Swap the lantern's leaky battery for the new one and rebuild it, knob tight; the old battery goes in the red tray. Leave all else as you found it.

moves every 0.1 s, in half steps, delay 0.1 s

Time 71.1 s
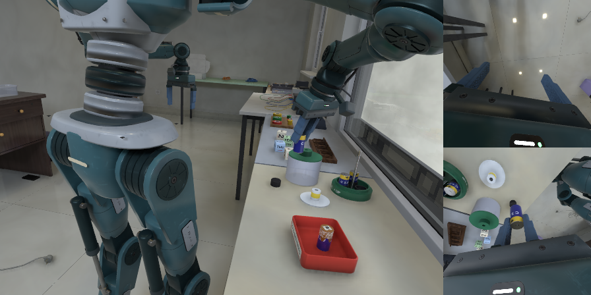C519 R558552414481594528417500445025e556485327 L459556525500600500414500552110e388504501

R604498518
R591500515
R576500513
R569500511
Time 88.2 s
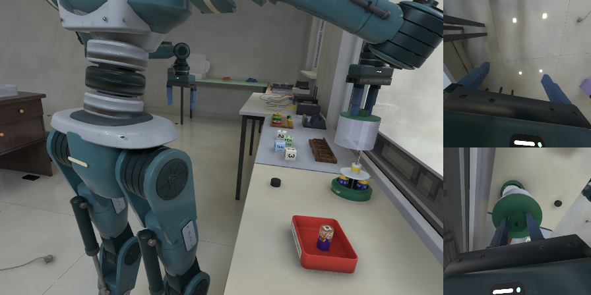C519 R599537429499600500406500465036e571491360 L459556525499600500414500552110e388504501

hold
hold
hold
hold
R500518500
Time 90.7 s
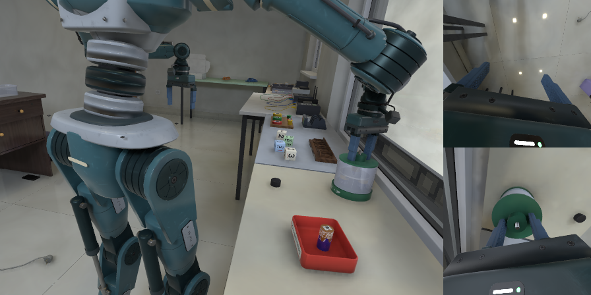C519 R602569427500600500406500465047e567502362 L459556525499600500414500552110e388504501

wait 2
R501478502
R499452502
R490424503500492500500
R480410501500482500500
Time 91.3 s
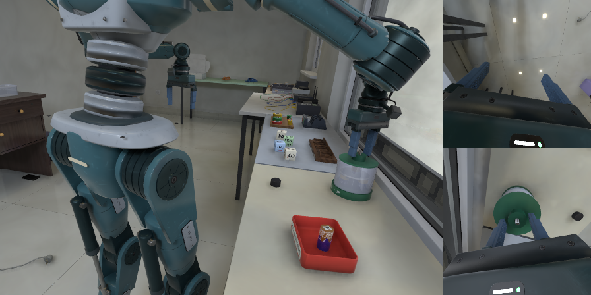C519 R602564427500600500406500465048e567500361 L459556525499600500414500552110e388504501

R457420503500468500500
R438440506500452500500
R417466508501434502500
R403486509501424502500
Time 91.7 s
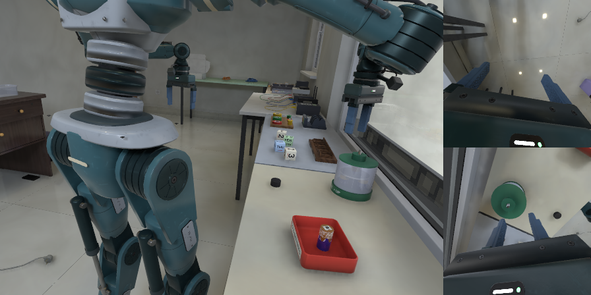C519 R594547428501600500417501445048e570493357 L459556525499600500414500552110e388504501

R397498511500420500500
R397500511498418501500
R397502511499420502500
R399504510501420502500
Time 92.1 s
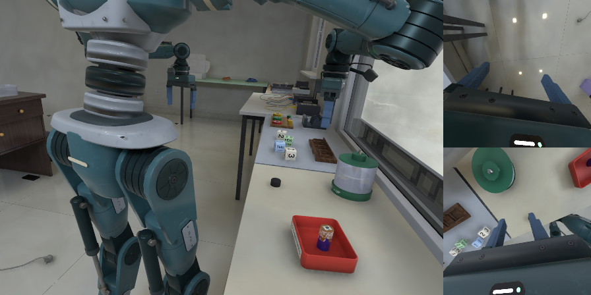C519 R570545430501600500469500405048e569493355 L459556525499600500414499552110e388504501

R403516509501424502500
R413534509500432500500
R434558507501448502500
R458580505501466502500
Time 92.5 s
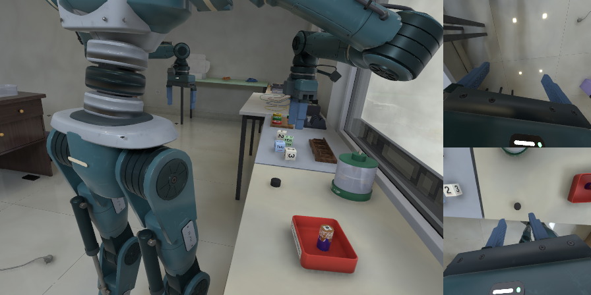C519 R552549432500600500516500401048e568497358 L459556525499600500414499552110e388504501

R478596502500482500500
R492604500
R499606498
R500602500
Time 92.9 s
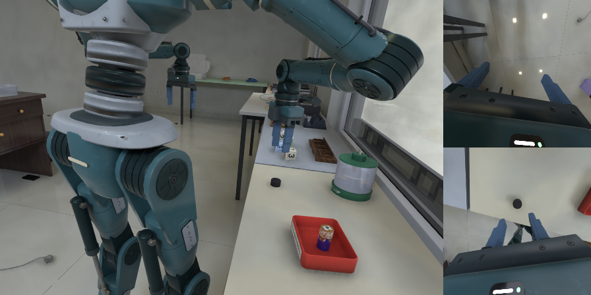C519 R546571433500600500533500406048e563507360 L459556525499600500414500552110e388504501

R499582498500500500500
R500558500
R502530499
hold
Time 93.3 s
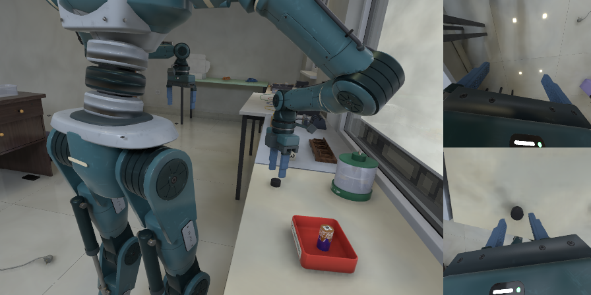C519 R546586432500600500533500406048e560511361 L459556525499600500414500552110e388504501

hold
hold
hold
R500514500
R500528500
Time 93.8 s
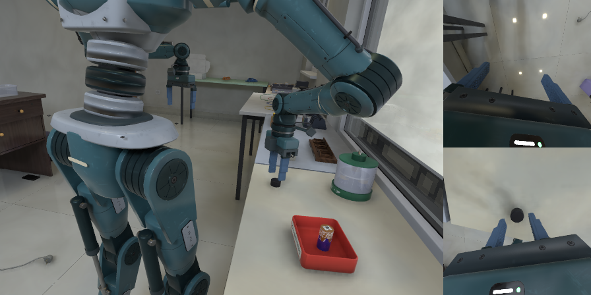C519 R546588432500600500533500406048e559512361 L459556525499600500414500552110e388504501

R500534500
R500530500
R500518500
R500506500
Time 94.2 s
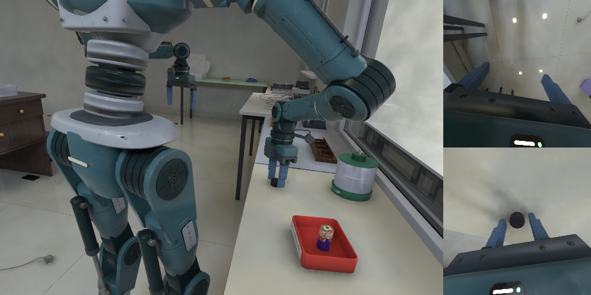C519 R546594432500600500533500406048e558514362 L459556525499600500414500552110e388504501

hold
R500500500500500500460
R500500500500500500460
R500500500500500500460
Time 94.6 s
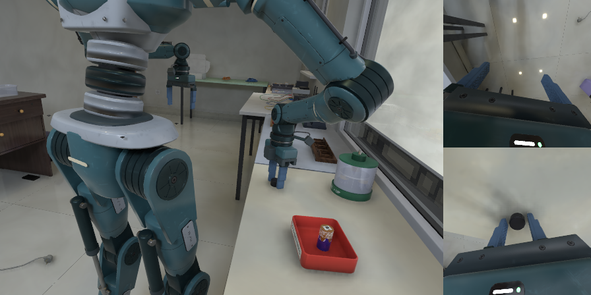C519 R546595432500600500533500406038e558514362 L459556525499600500414500552110e388504501

R500500500500500500467
hold
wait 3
R500476500
R500446500
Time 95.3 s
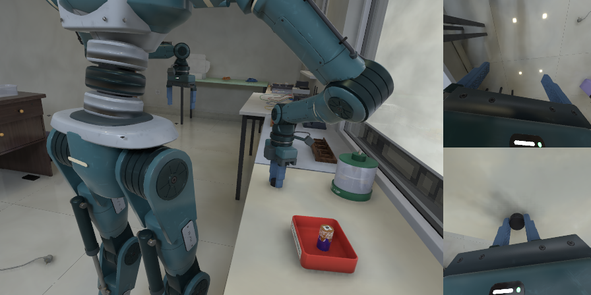C519 R546595432500600500533500406028e558514362 L459556525499600500414500552110e388504501

R500416500
R502398499
R515392500
R532398498500496500500
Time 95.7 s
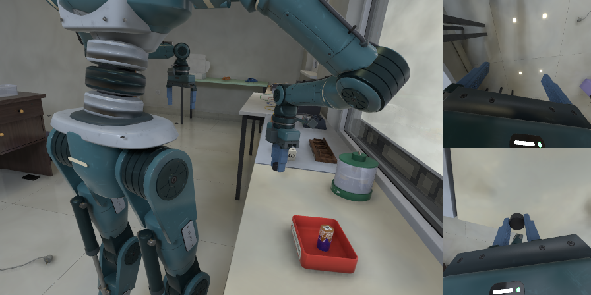C519 R546576432500600500533500406028e564506360 L459556525499600500414500552110e388504501

R562418494500494500500
R587444491499492502500
R603470491499492502500
R611486491500490500500
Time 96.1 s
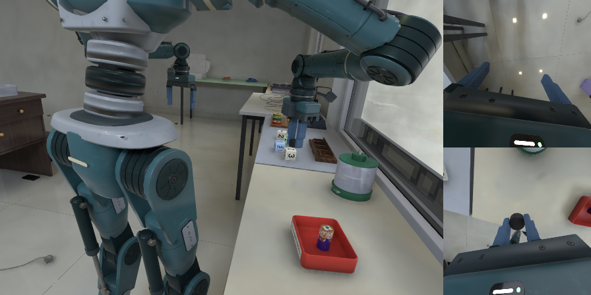C519 R558561431500600500536500407028e568497357 L459556525500600500414500552110e388504501

R613494491501490498500
R613496489501490498500
R613496489500490500500
R609496490500492500500
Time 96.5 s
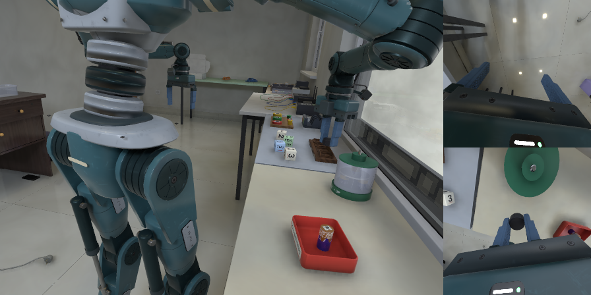C519 R582559429500600500543500410028e570491356 L459556525500600500414500552110e388504501

R587498493500494500500
R561498494499494498500
R530500496
R510500499
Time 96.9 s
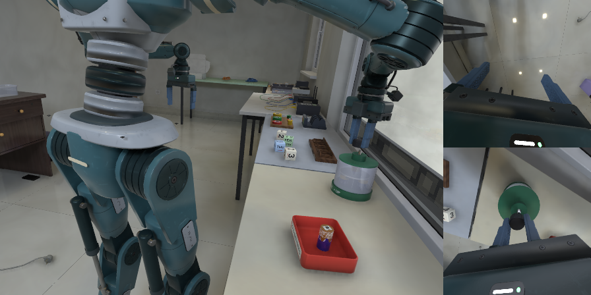C519 R602558427500600500548500412028e571491360 L459556525499600500414500552110e388504501

hold
hold
R499510498
R499520498
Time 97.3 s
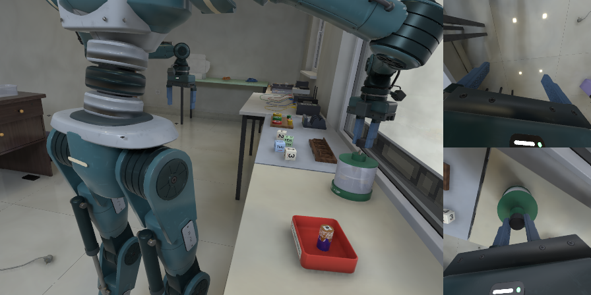C519 R603558427500600500548500412028e571491360 L459556525499600500414500552110e388504501

R499524498
R500520500500508500500
R500514500500546500500
R500504500500588500500
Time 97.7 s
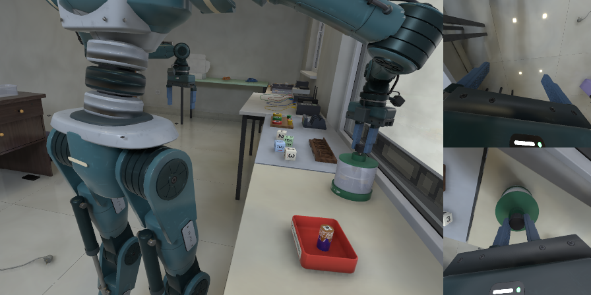C519 R602562427500600500546500411028e571493360 L459556525499600500414500552110e388504501

R500502500500610500500
R500502500500614500500
R500502500499614498500
R500502500499612498500
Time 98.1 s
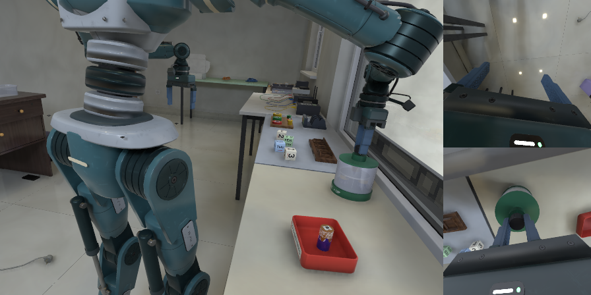C519 R602563427500600500476500403028e570495360 L459556525499600500414500552110e388504501

R500502500500612500500
R500502500500614500500
R500502500500614500500
R500502500500614500500
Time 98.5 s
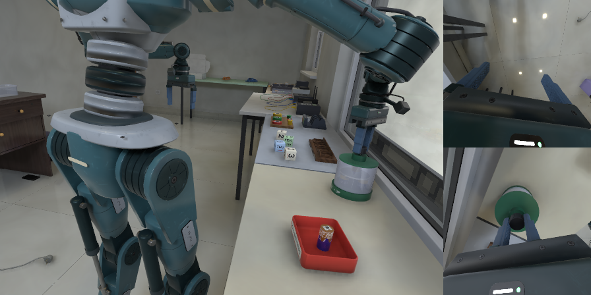C519 R602563427500600500412500453028e569498361 L459556525500600500414500552110e388504501

R502502499500614500500e489524505
R502502499500614500500
R502502499499614498500
R500502500500614500500
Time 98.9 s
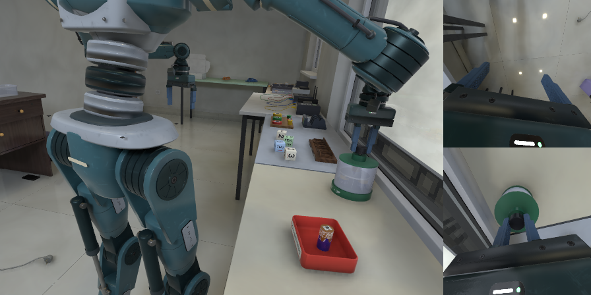C519 R602563427500600500410500544028e566503361 L459556525500600500414500552110e388504501

R502502499500614500500
R502502499500614500500
R502502499500614500500
R502502499498614501500
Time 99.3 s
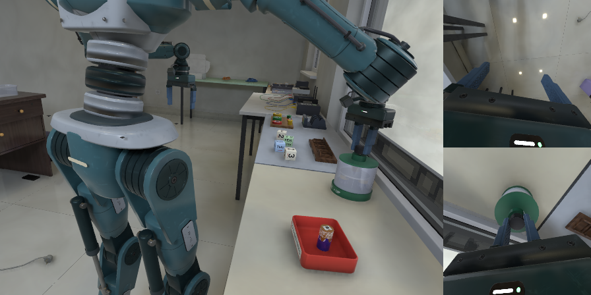C519 R602563427500600500472500596028e563507363 L459556525500600500414500552110e388504501

R502502499498612501500
R502504499499612498500
R502504499498614499500
R502502499498614501500
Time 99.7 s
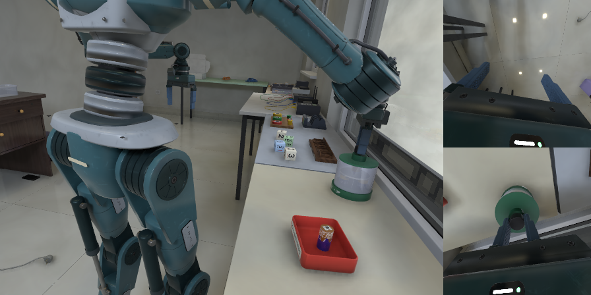C519 R602563427500600500552500585028e560513366 L459556525500600500414500552110e388504501

R500504500500614500500
R500504500500606500500
R500504500500568500500
hold
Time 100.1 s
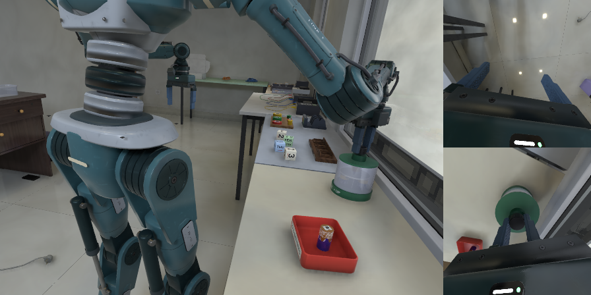C519 R602563427500600500597500524028e555518369 L459556525500600500414500552110e388504501

hold
hold
R500504500498500501510
hold
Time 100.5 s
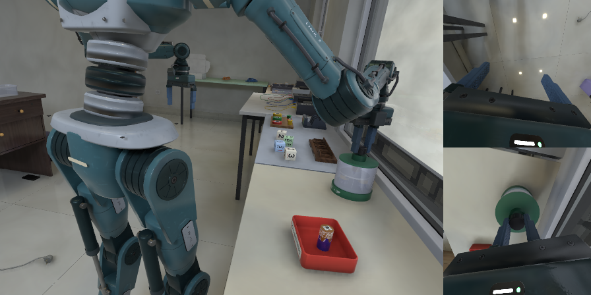C519 R602563427500600500598500519028e555518369 L459556525500600500414500552110e388504501

hold
R502498499
R502498499502474499500
R500498500502430499500e518478481
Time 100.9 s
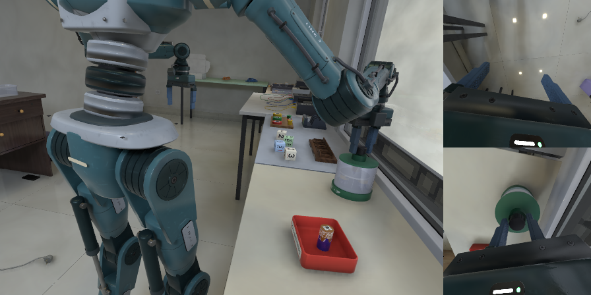C519 R603563427500600500597500526038e556518369 L459556525499600500414500552110e388504501

R500500500500398500500
R500500500500388500500
R500500500501388502500
R500498500501386502500
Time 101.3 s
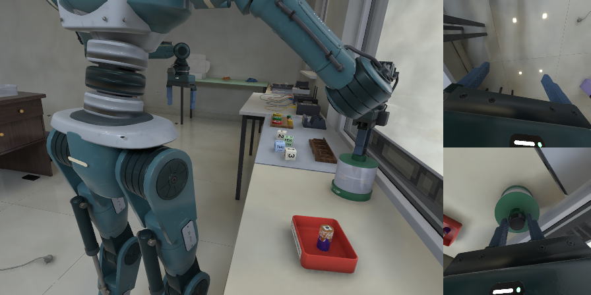C519 R602563427500600500559500581038e559513366 L459556525499600500414500552110e388504501

R500498500500386500500
R500498500500388500500
R500500500500388500500
R500500500500386500500
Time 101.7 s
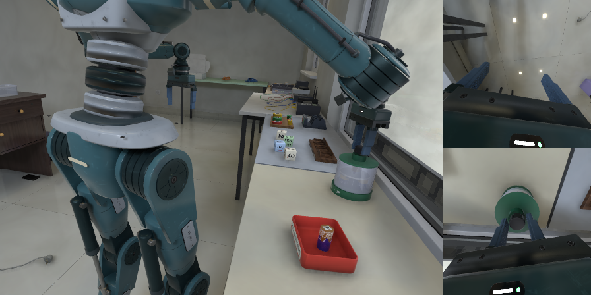C519 R602563427500600500480500598038e563508363 L459556525499600500414500552110e388504501

R500500500501386502500
R500498500501388502500
R500500500500388500500
R500500500500386500500
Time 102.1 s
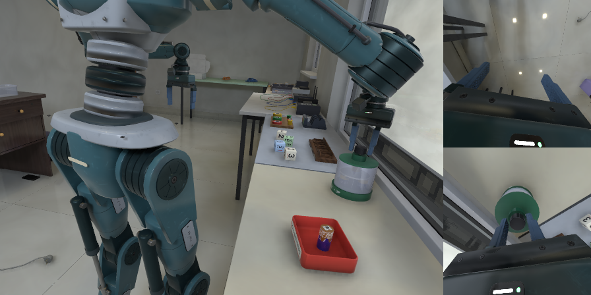C519 R602563427500600500409500541038e566502361 L459556525499600500414500552110e388504501

R500498500500386500500
R500500500500386500500
R500500500500386500500
R500500500500386500500
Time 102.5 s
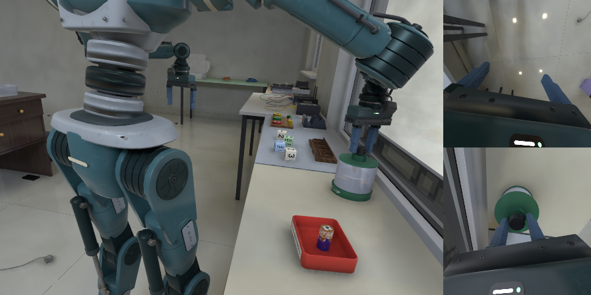C519 R602563427500600500405500469038e568500361 L459556525499600500414500552110e388504501

R500500500501388502500
R500498500501388502500
R500498500500386500500
R500500500500386500500
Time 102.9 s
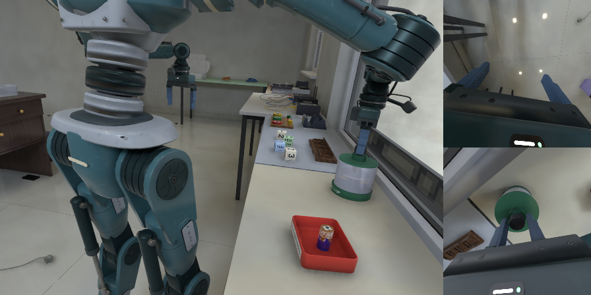C519 R602563427500600500459500409038e569497361 L459556525499600500414500552110e388504501

R500500500500386500500
R500500500500386500500
R500500500501412502500
R500500500502456501500
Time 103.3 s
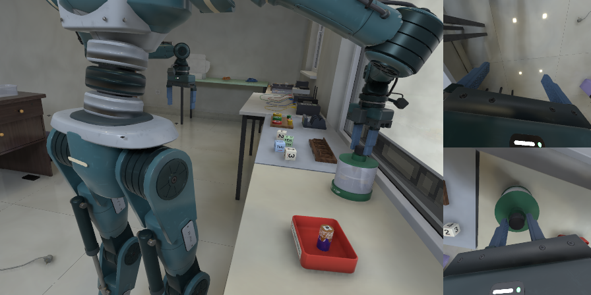C519 R602563427500600500539500408038e570494360 L459556525499600500414500552110e388504501

hold
R500500500
R500500500500502500462
hold
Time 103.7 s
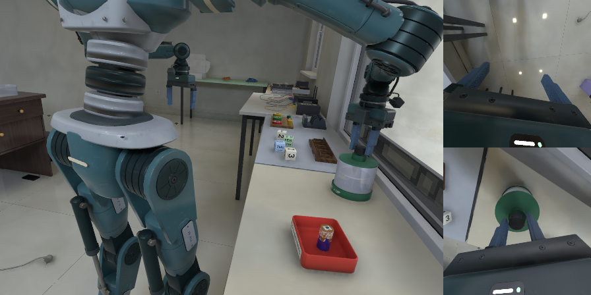C519 R602563427500600501549501413038e570494360 L459556525499600500414500552110e388504501

R500500500
hold
R500500500498524501500
R500500500498570499500
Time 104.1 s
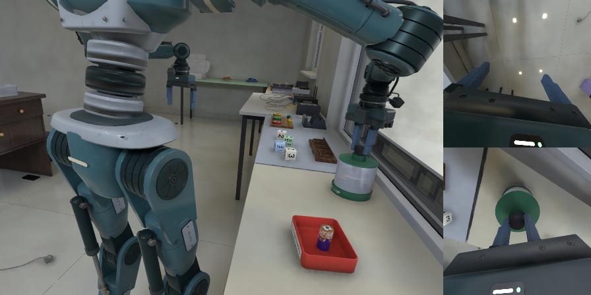C519 R602563427500600500547501412029e570494360 L459556525499600500414500552110e388504501

R500500500499602498500
R500500500499612498500
R502500499498612501500
R501500498498614501500
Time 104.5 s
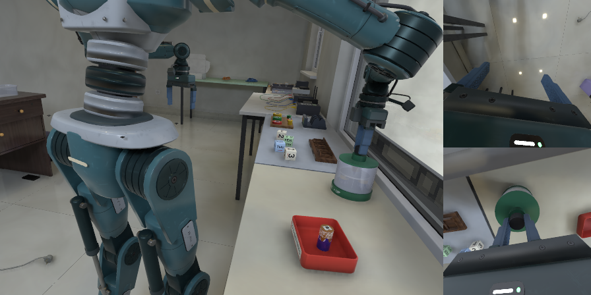C519 R602563427500600501476500403029e570496360 L459556525499600500414500552110e388504501

R499500498498614501500
R499500498498614501500
R499500498498614501500
R499500498498614501500
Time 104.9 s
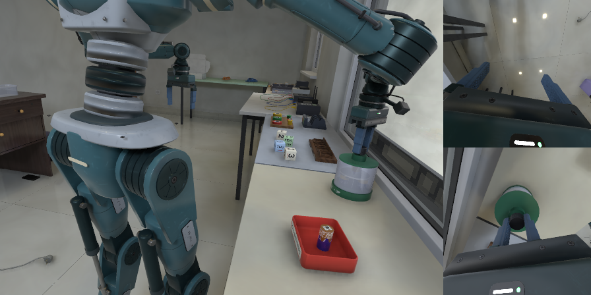C519 R602563427500600501407500462029e568499360 L459556525499600500414500552110e388504501

R499500498498614501500
R499500498498612501500
R499500498498614501500
R499500498500614500500
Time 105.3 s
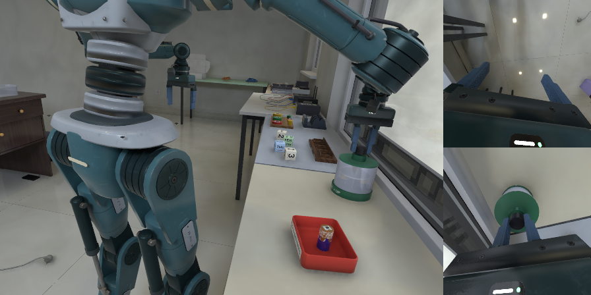C519 R602563427501600500410500544029e566503361 L459556525499600500414500552110e388504501

R499502498500614500500e493514504
R499502498500614500500
R499502498500612500500
R499502498500612500500
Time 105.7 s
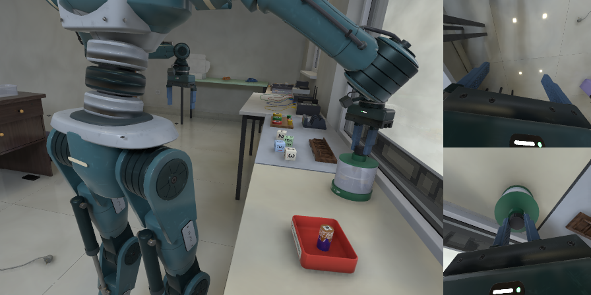C519 R602563427501600500462500593029e565505362 L459556525499600500414500552110e388504501

R499502498500614500500
R499502498500614500500
R499502498500614500500
R500502500500614500500
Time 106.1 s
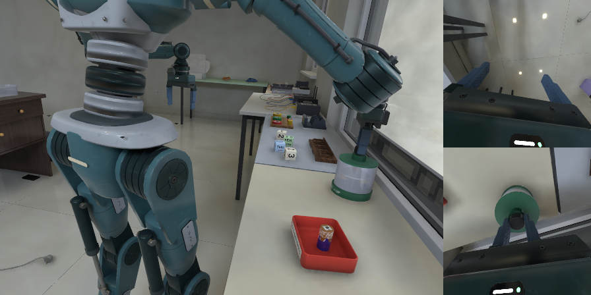C519 R602563427500600500543500590029e561510364 L459556525499600500414500552110e388504501

R500502500500614500500
R500502500500614500500
R499502498500588500500
R499502498500544500500
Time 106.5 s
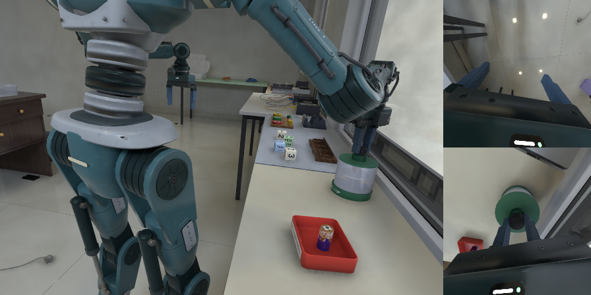C519 R602563427500600500597500524029e556517369 L459556525499600500414500552110e388504501

hold
hold
R500502500500498500510
R500502500500498500509
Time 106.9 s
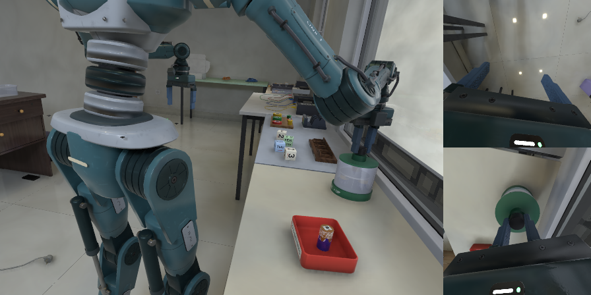C519 R602563427500600500598500519030e556518369 L459556525499600500414500552110e388504501

hold
hold
R500500500500492500500
R500500500500454500500e513484488
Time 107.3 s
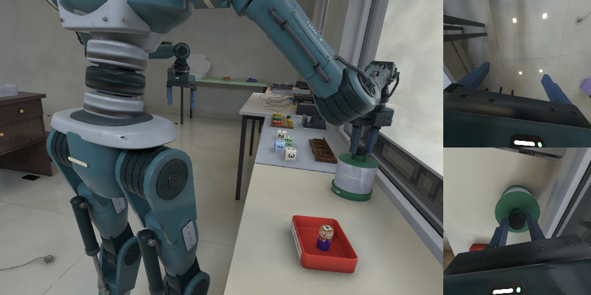C519 R602563427500600500598500520039e556518369 L459556525499600500414500552110e388504501

R500500500500412500500
R500498500500390500500
R500498500500386500500
R501498502500386500500
